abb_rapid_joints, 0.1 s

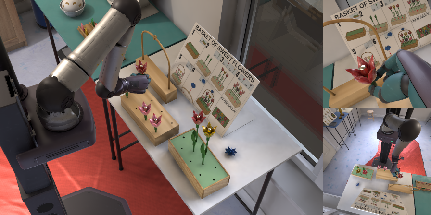R joints -26 72 10 124 15 -80 61, 439 253 962, 40 71 -57, 87 -49 0, 2, tips 15 34 125, 16 58 126, 6 43 75, -10 40 66, -22 39 59. Torso joints 876. Base. Camera 10 -904 2284, 26 57 -78, 91 -41 0
MoveAbsJ [-26.5,71.5,10.1,123.6,15.0,-79.5,61.4], vmax, fine, tool0;
g_MoveTo 1.5;
Set_thumb [15.0,34.1,124.8];
Set_index [16.2,58.0,126.0];
Set_middle [6.0,43.2,74.5];
Set_ring [-9.7,40.0,66.4];
Set_little [-21.7,39.1,59.3];
Set_torso [875.9];
Set_base [0.0,0.0,0.0];

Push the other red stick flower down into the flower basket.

g_MoveTo 0.3;
Set_thumb [14.9,38.8,123.7];
Set_index [16.0,54.0,124.8];
Set_middle [6.0,43.3,71.3];
Set_ring [-9.7,40.0,63.1];
Set_little [-20.5,39.1,57.1];
Set_base [-0.1,0.0,0.0];
